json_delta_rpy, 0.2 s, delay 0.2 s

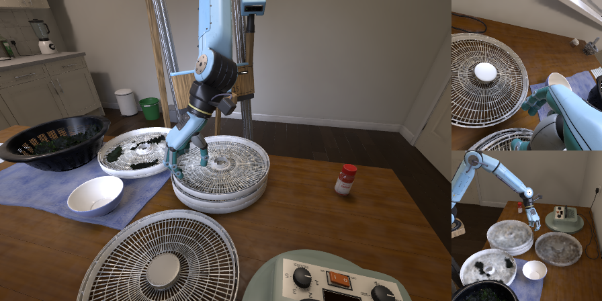R 712 -398 180, 1 13 -99, -9 -99 -13, 48, tips 16 16 124, 24 80 125, 6 79 125, -10 40 65, -21 39 59. Camera 1125 -535 500, -73 42 -54, 51 86 -2

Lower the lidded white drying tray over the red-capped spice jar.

{"arm": {"position": {"x": 0.3, "y": -46.6, "z": -9.1}, "rotation": {"roll": 0.5, "pitch": -0.1, "yaw": -7.3}, "grip": 0.45, "thumb": {"thumb_x": 0.1, "thumb_y": 2.4, "thumb_z": -0.1}, "index": {"index_x": -0.3, "index_y": -1.0, "index_z": -0.2}, "middle": {"middle_x": 0.0, "middle_y": -1.1, "middle_z": 0.0}}}
